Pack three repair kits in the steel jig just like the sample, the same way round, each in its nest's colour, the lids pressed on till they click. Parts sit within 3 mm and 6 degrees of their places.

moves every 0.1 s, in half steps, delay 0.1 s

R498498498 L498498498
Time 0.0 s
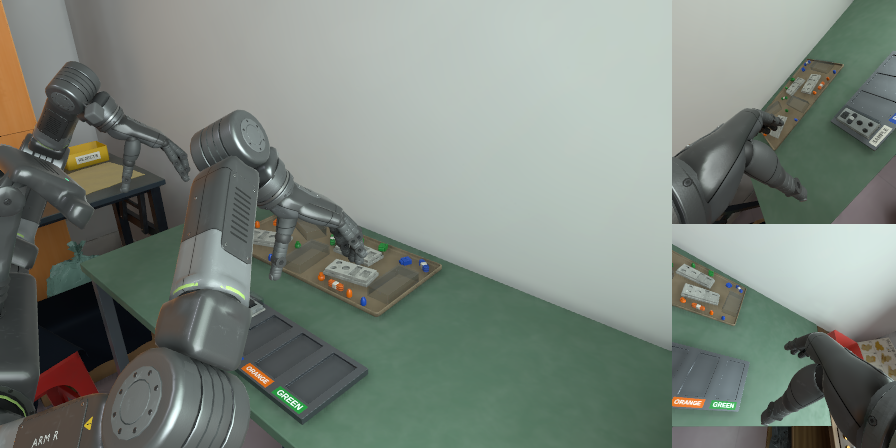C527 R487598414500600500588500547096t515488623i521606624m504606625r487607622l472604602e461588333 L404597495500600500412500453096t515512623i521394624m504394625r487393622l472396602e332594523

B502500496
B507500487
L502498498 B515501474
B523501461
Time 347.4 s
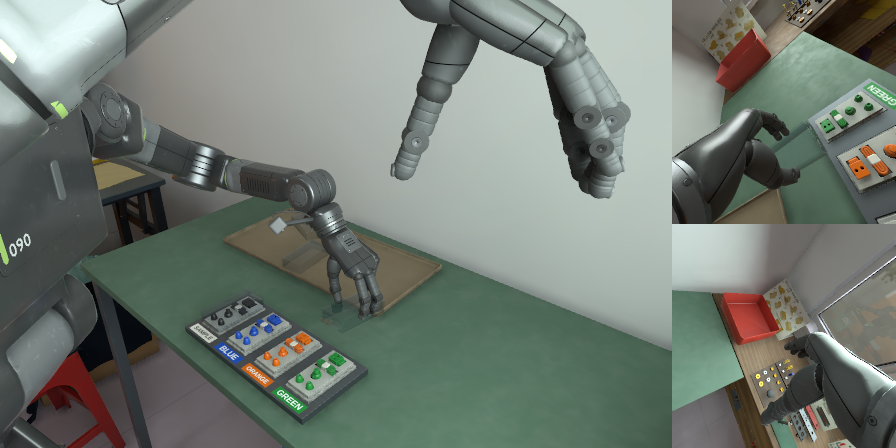C527 R524532333499600499599501487096t515488623i521606624m504606625r487607622l472604602e444522295 L499644449502600499428502569052t515487624i524420625m506419625r490457556l478459551e421599515

L444506398
L455518418500502500500
L471528450
L486534476
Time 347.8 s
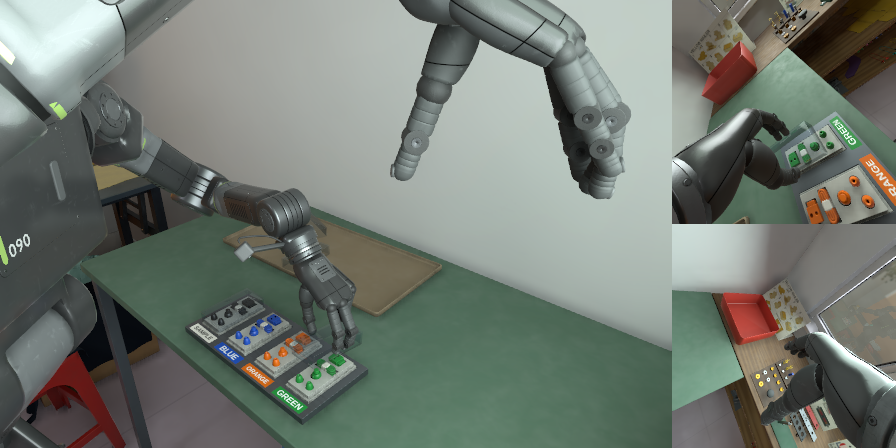C527 R524532333499600499599501487096t515488623i521606624m504606625r487607622l472604602e444522295 L488645429501600499429502571052t515487624i524420625m506419625r490457556l478459551e422608506

L495528495
L498516500
L498506500
hold
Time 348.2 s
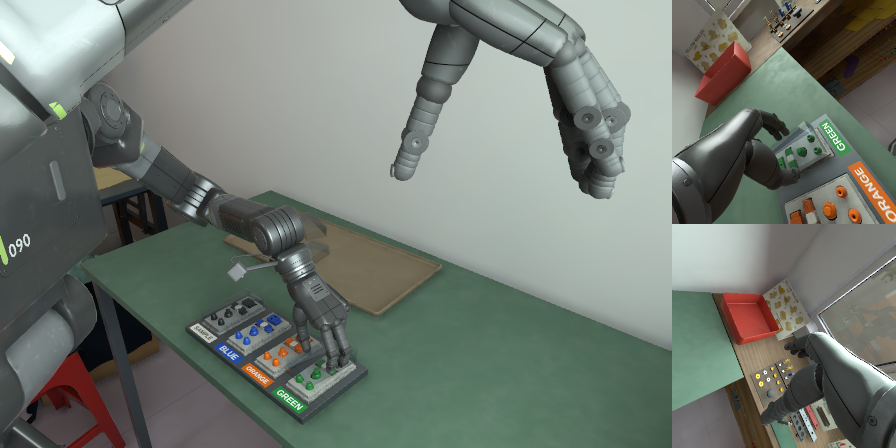C527 R524532333499600499599501487096t515488623i521606624m504606625r487607622l472604602e444522295 L487651426501600499429502571053t515487624i524420625m506419625r490457556l478459551e420611504

hold
hold
hold
L500504500
L500510498
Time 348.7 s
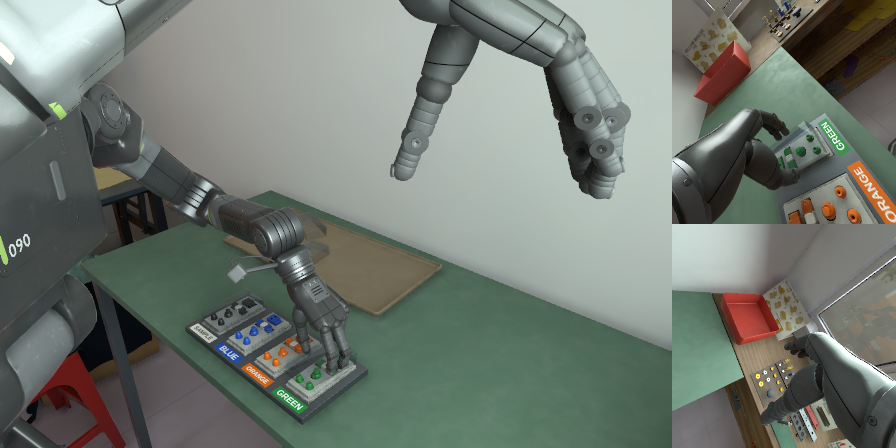C527 R524532333499600499599501487096t515488623i521606624m504606625r487607622l472604602e444522295 L487651425501600499429502571053t515487624i524419625m506419625r490457556l478459551e420612504

L500514498
L500512498
L500510500
L498510500
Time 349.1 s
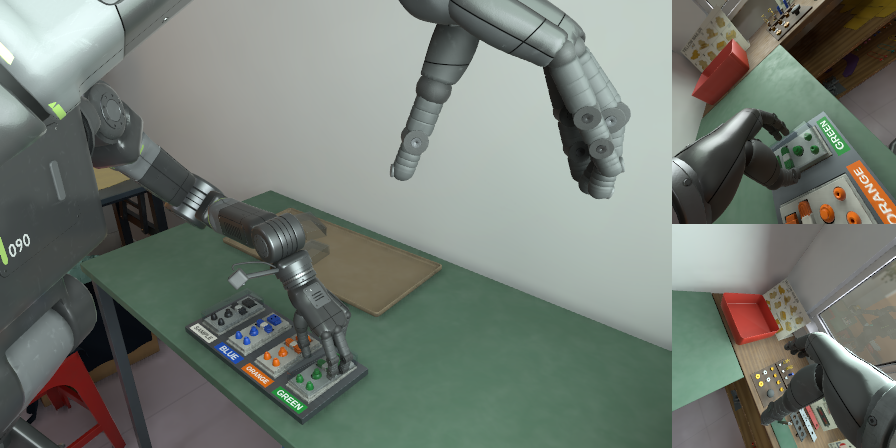C527 R524532333499600499599501487096t515488623i521606624m504606625r487607622l472604602e444522295 L487654425501600499429502571053t516488624i524420625m506419625r490457556l478459551e420612503

hold
hold
hold
L500500500
L498494500
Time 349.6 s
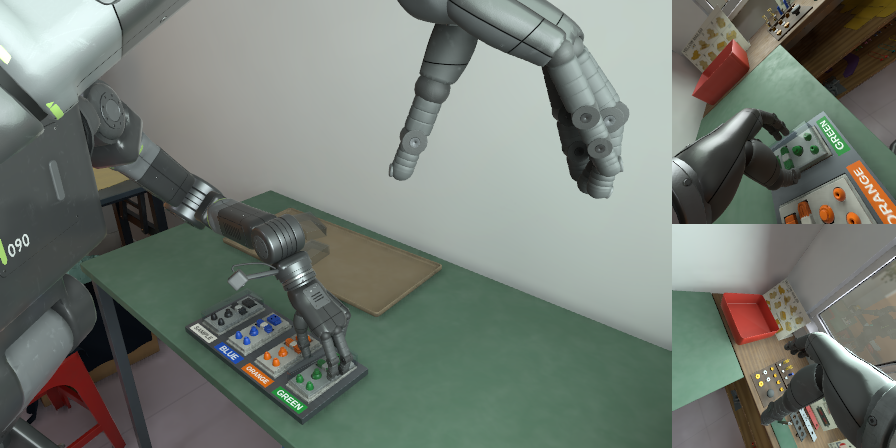C527 R524532333499600499599500487096t515488623i521606624m504606625r487607622l472604602e444522295 L487654425501600499429502571053t515488624i524420625m506419625r490457556l478459551e420612503

L498486500
L498480498
L497482496
L495490495
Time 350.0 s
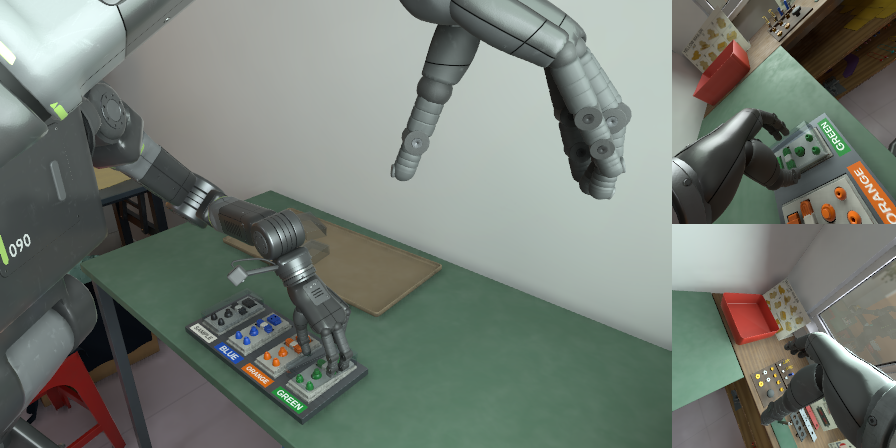C527 R524532333499600499599501487096t515488623i521606624m504606625r487607622l472604602e444522295 L487652425501600499429502571053t515488624i524420625m506419625r490457556l478459551e420612503

L495496497500502500500
hold
hold
hold
hold
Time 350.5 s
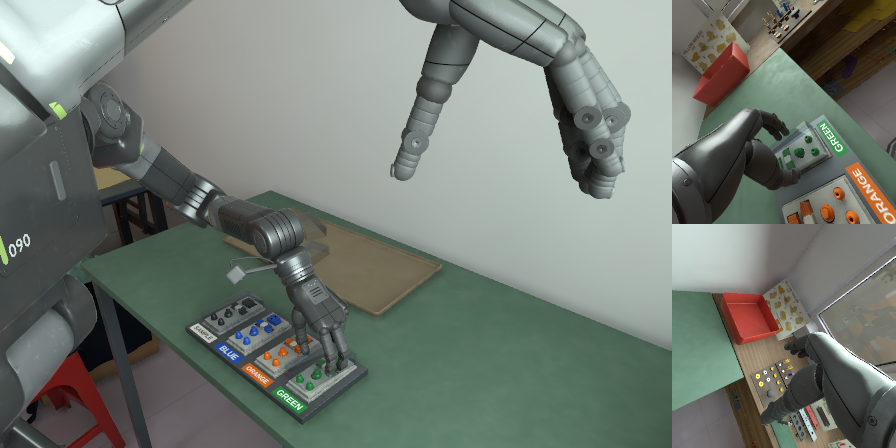C527 R524532333499600499599501487096t515488623i521606624m504606625r487607622l472604602e444522295 L486651425501600499430502571053t515488624i524420625m506419625r490457556l478459551e420612503

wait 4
L500504500
L500510500
L498514500
L498512498
L498510498t499486498m500505499
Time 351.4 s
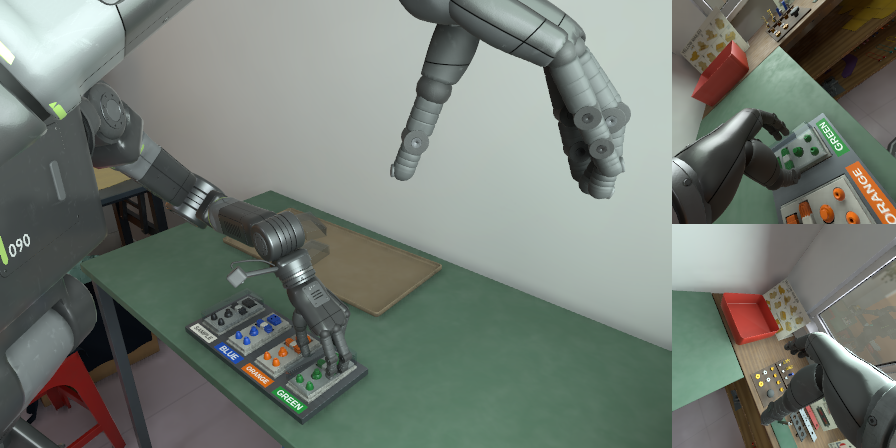C527 R524532333499600499599501487096t515488623i521606624m504606625r487607622l472604602e444522295 L486653425501600499430501571053t515488624i524420625m506419625r490457556l478459551e420612503

L500508500
L500506500
hold
hold
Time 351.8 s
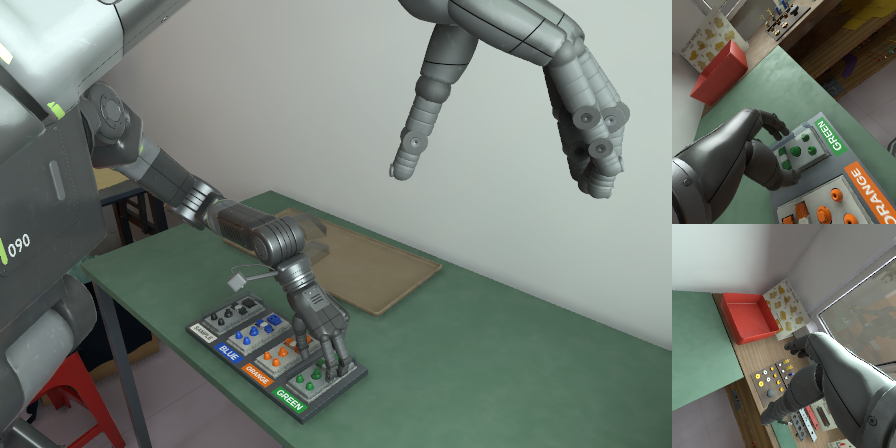C527 R524532333499600499599501487096t515488623i521606624m504606625r487607622l472604602e444522295 L486655424501600499430502571053t515488624i524420625m507420625r490457556l478459551e420613503

Lt500481497i499509499m500507499l500500501
Lt501468493i498515498m499513497r500501501
Lt503456487i498521496m499519495
L500508502i498522496
L500512502t503456487i498523496m500520495r500499499
L500518502t503456486l500500499
L500522502i498522496
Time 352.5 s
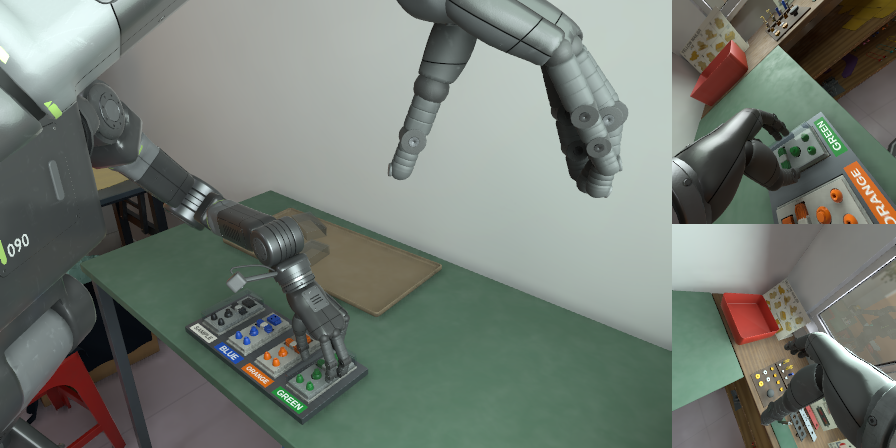C527 R524532333500600499599500487096t515488623i521606624m504606625r487607622l472604602e444522295 L486655424502600498430502571051t515487624i524421625m506421624r490457556l478459552e419613503

L498526502
L500526502
hold
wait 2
L501514504
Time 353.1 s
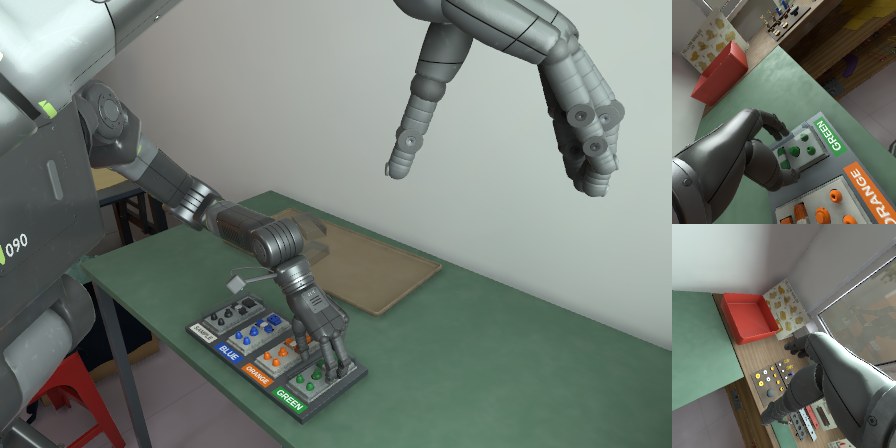C527 R523532333500600499599500487096t515488623i521606624m504606625r487607622l472604602e444522295 L486656424502600498430502571051t515487624i523421625m507421624r490457556l478459551e419613502

L499504504
L500498502
L500494502
L500494502
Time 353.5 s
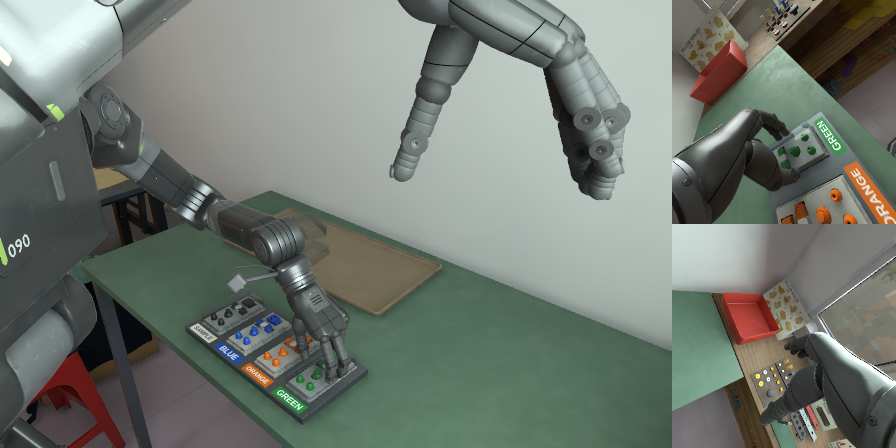C527 R524532332499600499599501487096t515488623i521606624m504606625r487607622l472604602e444522295 L486655424501600499430501571052t516487624i523421625m507421625r490457556l478459551e420613503

L500494502
hold
hold
hold
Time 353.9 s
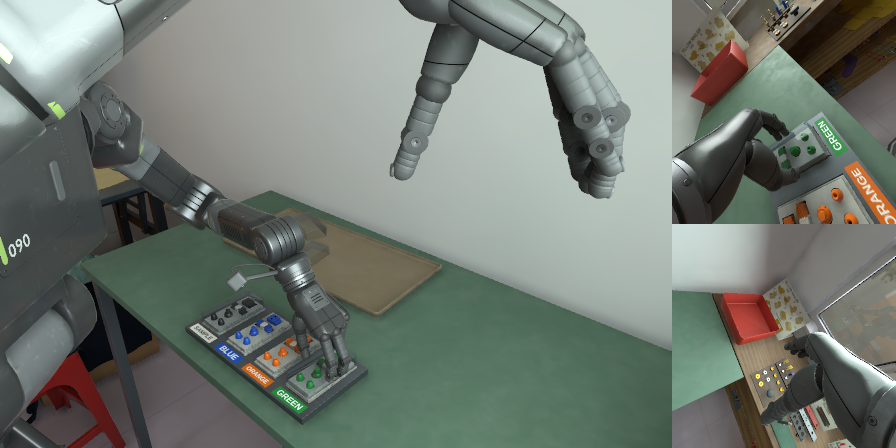C527 R524532333499600499599501487096t515488623i521606624m504606625r487607622l472604602e444522295 L486655425501600499430502571052t516487624i524420625m507420625r490457556l478459551e420613503

L498502500
L498504500
L498504500
hold
hold
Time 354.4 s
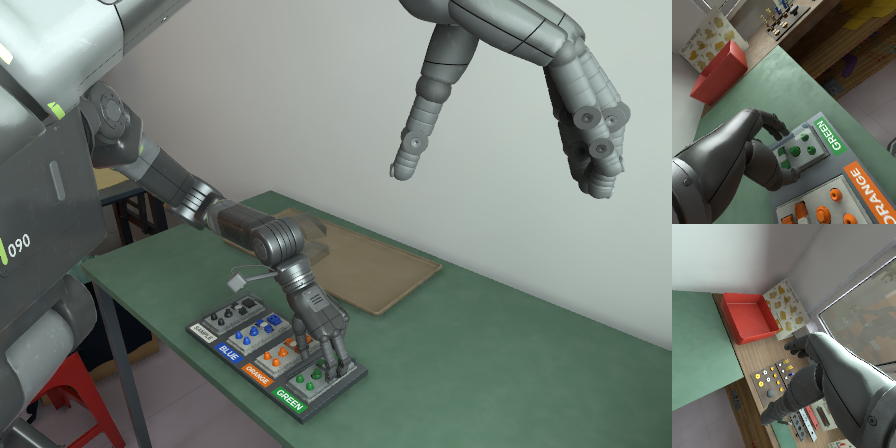C527 R524532332499600499599501487096t515488623i521606624m504606625r487607622l472604602e444522295 L486655424501600499430502571052t516487624i524420625m507420625r490457556l478459551e419613503

Lt501477496i499512499m499511498
Lt500501500i500501500m500501500
Li500499500m500499500
Lt500501500i500499500m500499500
Lt500501500i500498500m500498500
Lt500502500i500498500m500498500
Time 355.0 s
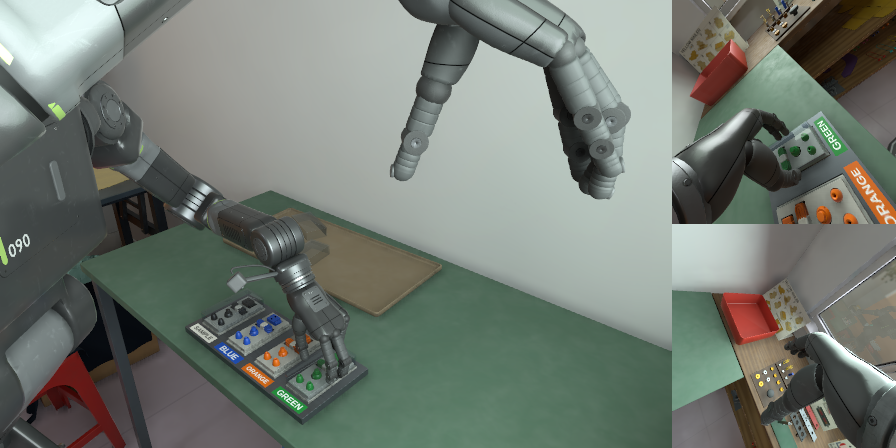C527 R524532333499600499599501487096t515488623i521606624m504606625r487607622l472604602e444522295 L486655425501600499430502571057t516490624i524418626m507418625r490457556l478459551e419613503

Lt499508500i500491500m500491500r500502504l501501503
Lt499506500i500492500r500501503
Lt499503500i500497500m500496500r500502507l501502506
Lt500499500i500502500m500501500r500500504l500501503
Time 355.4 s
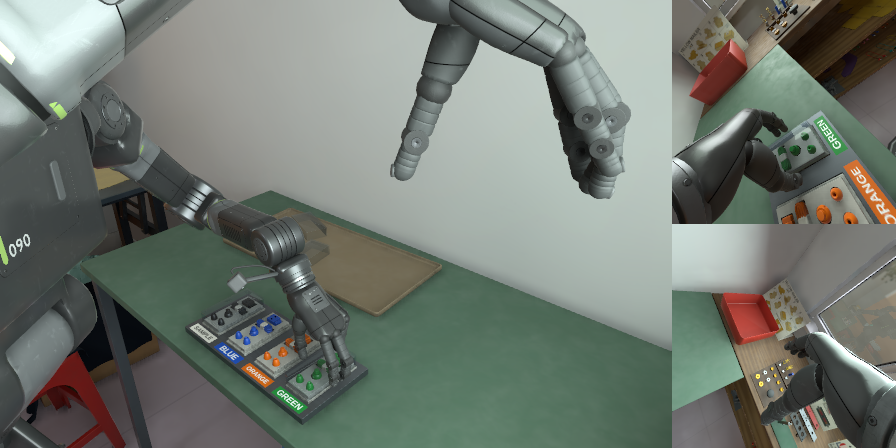C527 R524532333499600499599501487096t515488623i521606624m504606625r487607622l472604602e444522295 L486655425501600499430501571071t515496624i524410626m507410625r490458559l478460553e419613503

Lr500500504
Lr500500502l500500502
L500490500r500500502l501501503
L500478500
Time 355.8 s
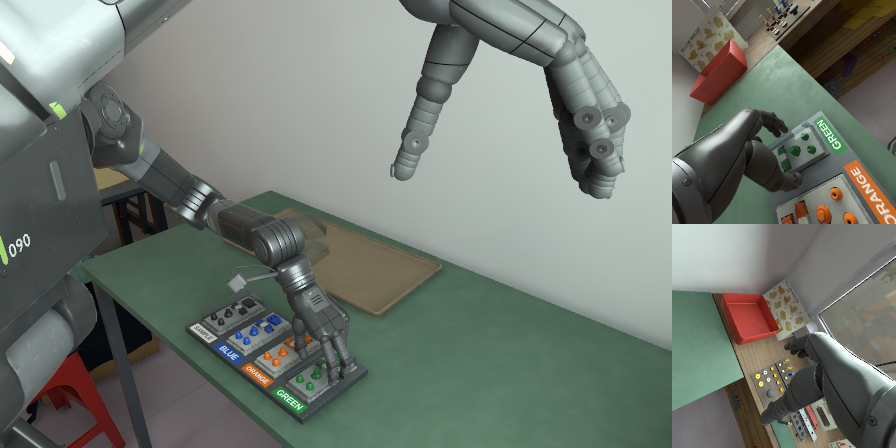C527 R524532333499600499599501487096t515488623i521606624m504606625r487607622l472604602e444522295 L486655425501600499430501571068t515495624i524412626m507412625r490459564l478461557e419613503

L497464519500498500500r500501501l501500502
L492454550r500501501
L487460588500496500500
L484476617500494500500
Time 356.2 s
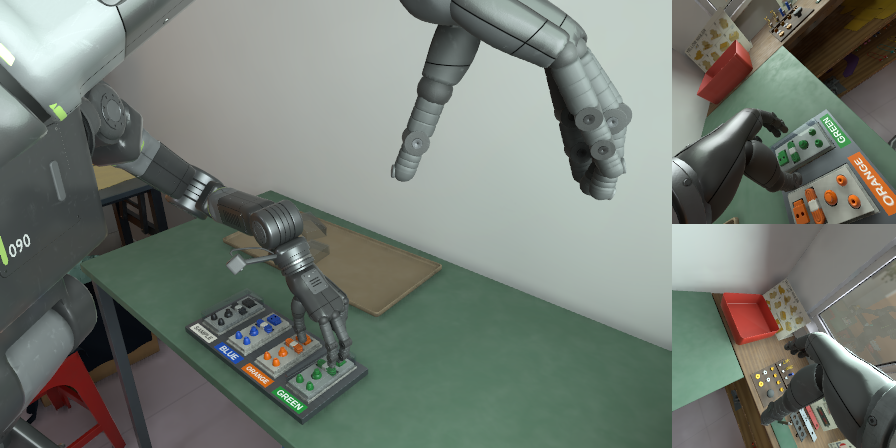C527 R524532332499600499599501487096t515488623i521606624m504606625r487607622l472604602e444522295 L486648431501600499429502570068t515495624i524412626m507412625r490460566l479461560e419609507

L482492631500494500500
L483498637500494500500
L485500622500494500500
L488498593
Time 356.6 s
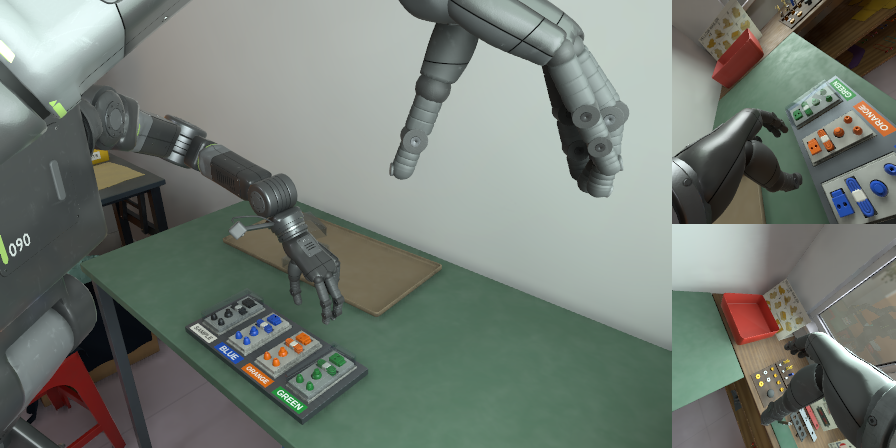C527 R524532333499600499599501487096t515488623i521606624m504606625r487607622l472604602e444522295 L482647458502600499426502567068t515495624i524412626m507412625r490460566l479461560e410587525

L492498572500496500500
L493498564
L491500566
L488498583502496502500
